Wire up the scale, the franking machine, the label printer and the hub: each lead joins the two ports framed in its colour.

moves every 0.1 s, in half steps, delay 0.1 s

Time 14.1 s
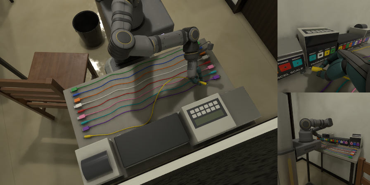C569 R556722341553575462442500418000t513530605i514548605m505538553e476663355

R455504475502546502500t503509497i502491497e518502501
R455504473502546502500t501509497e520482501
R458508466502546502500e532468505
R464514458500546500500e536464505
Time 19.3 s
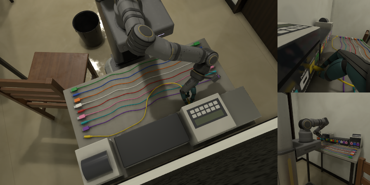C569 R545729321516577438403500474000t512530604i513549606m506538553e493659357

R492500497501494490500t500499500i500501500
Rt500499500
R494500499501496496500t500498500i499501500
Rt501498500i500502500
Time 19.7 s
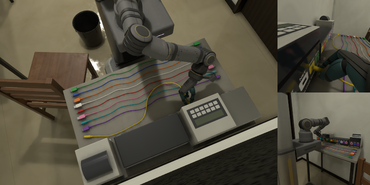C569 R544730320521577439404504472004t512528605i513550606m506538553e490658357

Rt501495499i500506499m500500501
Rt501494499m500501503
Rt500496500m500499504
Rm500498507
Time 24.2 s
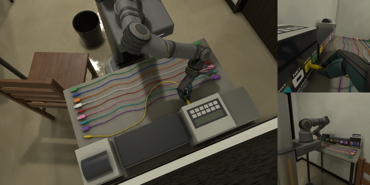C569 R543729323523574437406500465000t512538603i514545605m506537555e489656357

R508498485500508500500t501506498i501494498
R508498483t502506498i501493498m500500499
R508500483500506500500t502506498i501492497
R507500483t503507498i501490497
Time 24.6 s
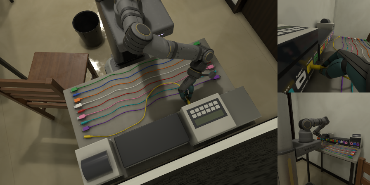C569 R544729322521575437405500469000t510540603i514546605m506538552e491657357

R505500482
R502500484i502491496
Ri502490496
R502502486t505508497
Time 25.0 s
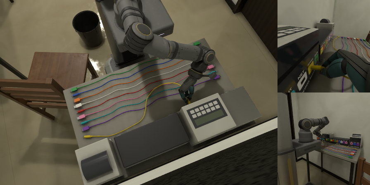C569 R544729321520575437405500470000t508539603i514546605m506538551e491657357

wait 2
R499500494501498494500t505506498i501491497
R496500497503498492500t505500500i501495498m500498504
R494500497503498492500t504489502i499505500m500500507
Rt504484501i499510500m499499510
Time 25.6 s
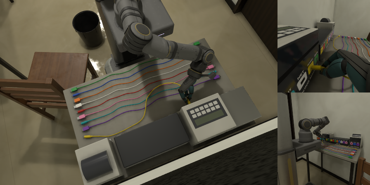C569 R543728321522575437405503469000t509539603i514546605m506537552e490656357

Rt504484501i499510500m499500510
Rt501490500m499500508
Rt500496500m500501507
R501502494500500498500t499500500
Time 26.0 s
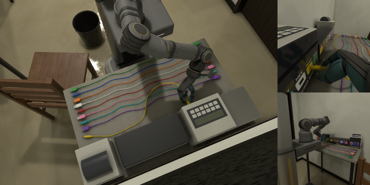C569 R543728322524575438405504469011t513522604i513556605m505536560e488656357

R496502497504498486500t500501500m500501505e472502496
R490502501508494475500
R485500506511490467500
R486498512513490466500m500500499
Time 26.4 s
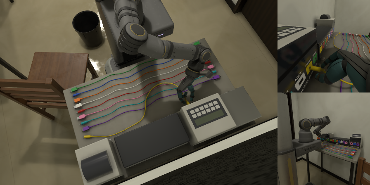C569 R542729322532574440407514467012t512523604i513557605m505537566e481655356

R490496513510492475500
R495498505
Rm500500498
hold
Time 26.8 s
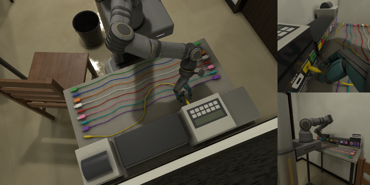C569 R541728324544571446411528464012t513523604i513557605m505537564e474654356

hold
R502502500494502515500
R504504501488502531500
R510506503484502540500
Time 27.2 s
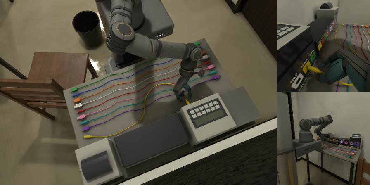C569 R541729324538573443409520464012t513523604i513557605m505537563e479654356

R508504501484502540500e572516502
R506502501490502527500
R502500500494500513500
R500500500497500504500
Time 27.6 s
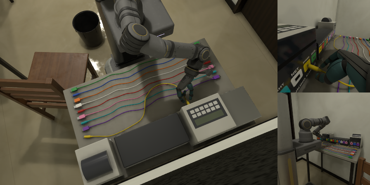C569 R542729324524574438407500464012t513523604i513557605m505537563e488656357

hold
hold
R498504498
R497508495t500502500i500498500
Rt500504500i500496500
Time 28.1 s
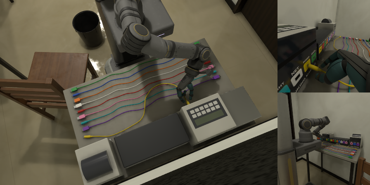C569 R542730324524574437407500464011t513523604i513557605m505537563e489657357

R498502498502498500500t500504500i500496500
R500500500t500504500i500496500
Rt500504500i500495500
Rt500504500i500495500
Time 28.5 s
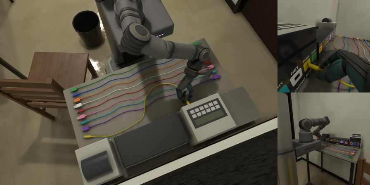C569 R542730324524575438407500463005t513527604i513552605m505537563e488657357

Rt500504500i501495500
Rt500504500i501495500
Rt500504500i501495500
Rt500501500i500498500
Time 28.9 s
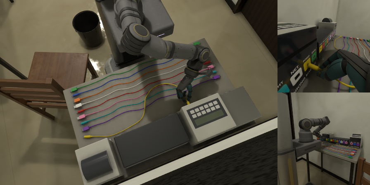C569 R542731324524575438407500463000t513531605i514547606m505537563e488657357

Rt501506498i501493497m500500499
Rt501511497i502488496m500500497
Rt501512496i502488496
Rm500500497
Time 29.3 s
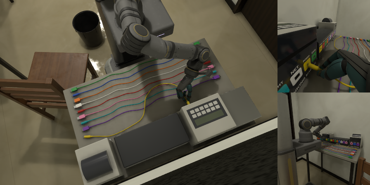C569 R542731324524575438407500463000t513532605i514546606m505537561e488657357

Rm500500497
R500494498i502488495
R502488498t501512496m500500497
R503488494500504500500
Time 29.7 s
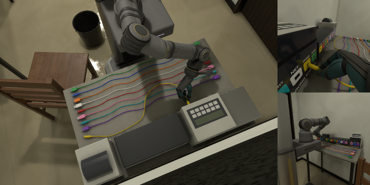C569 R542730324524575438407500463000t513532605i514545606m505537558e488656357

R505492491500506500500i502487495m500500498
R506496487498506500500m500500498
R506498485498506500500
R507500483498508500500m500500498
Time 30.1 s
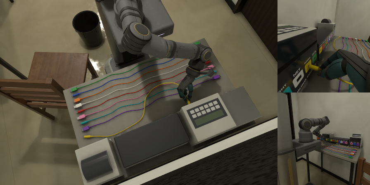C569 R543729323522575437406500466000t512533604i514544606m505537555e489656357

R508500483500508498500
R509502481
R509502477
R507502477
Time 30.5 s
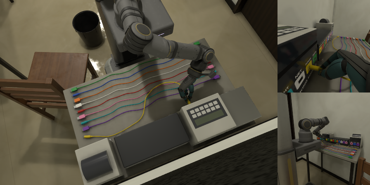C569 R543729323520575437405500470000t511535604i514544605m505537553e491657357

hold
R502498486498500500500
Rm500500501
R502500488
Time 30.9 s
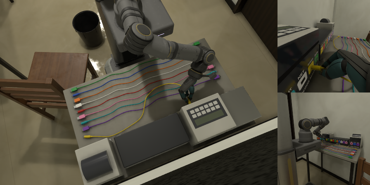C569 R544729321520575436405500470000t509537603i514543605m505538551e491657357

hold
hold
R499500494501500496500t504505498i501491497
R496498499503498492500t504501500i501496499m500499506
Rt503491501i499507500m500499510
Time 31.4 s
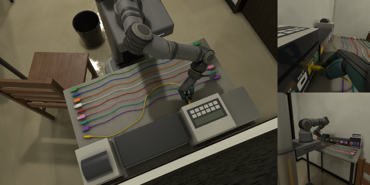C569 R543729321522574437405502470000t509537603i514543605m505537551e490657357

Rt503486502i499513500
R499500496500500498500t503485501i498513499
Rt502491500m500501506
Rt501497500i500503500m500502506
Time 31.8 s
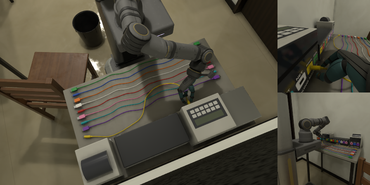C569 R543728322523574437405504469012t513522604i513556605m505537558e489656357

R499502494500500498500m500501506
R496502497504496488500m499501506
R490500503510494475500i500499500m499500506
R487500506513492467500e426492495
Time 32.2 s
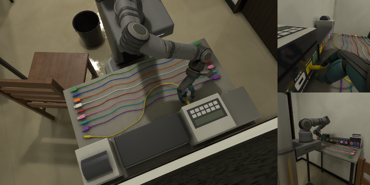C569 R543728323529574439406511468013t513522605i513557605m505537564e485655356

R485498508513492466500
R490498511510492475500m500500499
R495498507504496486500
hold
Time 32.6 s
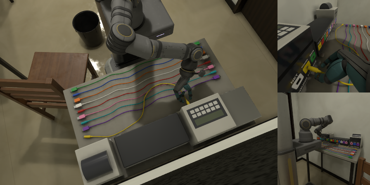C569 R541728324543572445410527465012t513522605i513556605m505537566e475654356

Rm500500498
hold
R498498500500500502500
R502500500494500515500m500499499
R504502501490500529500
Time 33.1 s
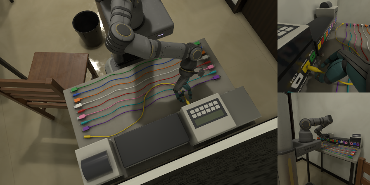C569 R541728324542572445410525465012t513522605i513556605m505537563e476654356

R508504501484500538500
R508504501484500538500
R506502501488500529500
hold
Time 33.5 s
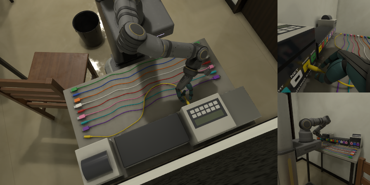C569 R542729324526574438407502464012t513522605i513556605m505536563e487655357

hold
hold
R500504498
R501506496t500503500i500498500
R499506496t500505500i500496500
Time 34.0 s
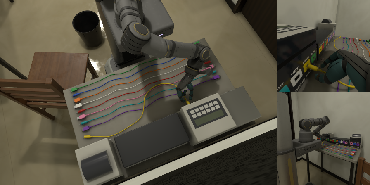C569 R542729324524574438407500464012t513522605i513556605m505536563e489655357

Rt500505500i500496500
R498500498t499505500i500496500
Rt499505500i500496500
Rt499505500i500496500
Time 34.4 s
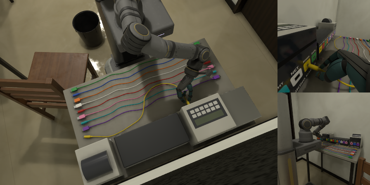C569 R542730324524574438407500464003t513528605i513551605m505536563e489656357

Rt500505500i500495500
Rt500505500i500495500
Ri500497500
Rt501505498i501496498m500500499
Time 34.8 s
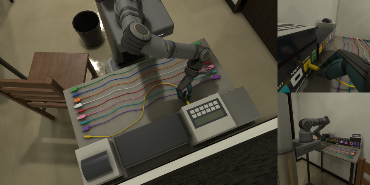C569 R542730324524574438407500464000t512532605i513548606m505536563e489656357

Rt501511496i502489496m500500497
Rt501513496i502487496
Rm500500497
Rt501512496m500500497
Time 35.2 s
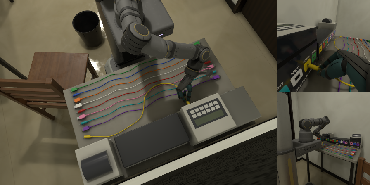C569 R542730324524574438407500464000t512533605i513547606m505536560e489656357

hold
R500496498t501513495i502487495m500500497
R502494498
R505492495500502498500
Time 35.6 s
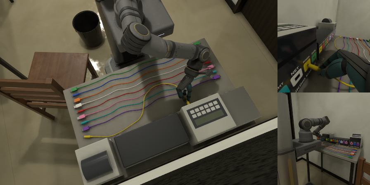C569 R542730324524574438407500464000t512533605i513547606m505537556e489656357

R505494491500504498500t501514495m500500498
R506496489500506500500m500500498
R508498487500506500500m500500498
R508500483500508500500m500501498
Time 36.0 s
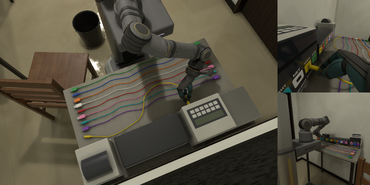C569 R543729323523574437406500466000t511534604i513547606m505537554e489656357

R509500481
R509500481500506500500
R509502479
R507502479
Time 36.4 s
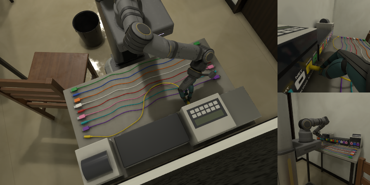C569 R543729322520575437404500470000t509536604i513548606m505538553e491657357

hold
hold
R501500494498496498500t505510497
R497500504498492498500t504506498i502489496m500500502e488498498
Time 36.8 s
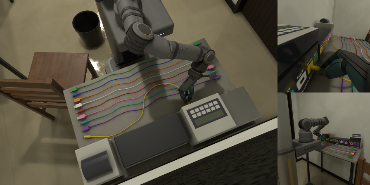C569 R544729322520575437405500470000t509536604i513548606m505538553e491657357

R495496509498490500500t504498500i501497498m500497504
R490490513500492500500t503497500i500499499m500499508
R472478510500500500500t502491500i500505499
R451466505500510500500t501487499i499510499
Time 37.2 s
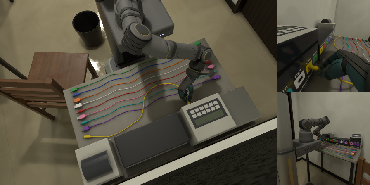C569 R543728323523574437406500466000t512531605i513548605m505536559e489656357

R422464495500520500500t501487499i499510500m500500502e455454506
R401466488500526500500t500494500i499505501e446448510
R388476478500528500500t500499500m500500501e436456511
R385484471500528500500t499502500e432472510
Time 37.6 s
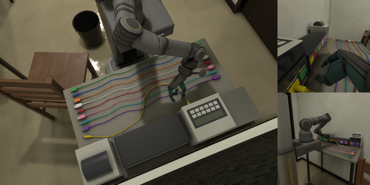C569 R526722322514574435402501479014t513520604i512557606m505536562e479647358

R383492467500526500500e430480512
R384496465500526500500e431482514
R384496465500526500500e437486517
R384496465502526502500e439486519
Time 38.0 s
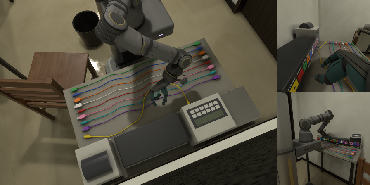C569 R505721316504574433400501495013t512521604i512557606m505536562e466643361

R384496465502526502500e442488522
R384496465500526500500e446488523
R386498463500526500500e450490523
R386498463500526500500e454494522
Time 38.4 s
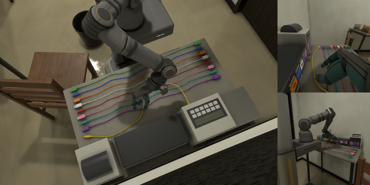C569 R484720309493574434401501511013t512521604i512557606m505536562e456641365

R386502463500526500500e459500518
R386506465500526500500e461504517
R386512463500526500500e466512511
R386518463500524500500e469520508
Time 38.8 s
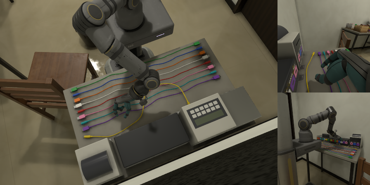C569 R464721303483575436404501527013t512521604i512557606m505536562e449642368

R388524464500524502500e473526504
R390530464500524502500e478534499
R400534465500522500500
R411532469498520500500
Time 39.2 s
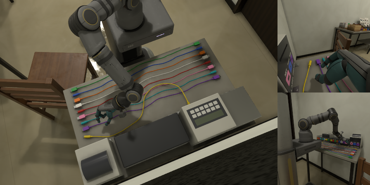C569 R444726297473575439409500541013t512521604i512557606m505536562e445647368

R429528476498514500500
R446524482500510500500
R469514490500506500500
R487506494
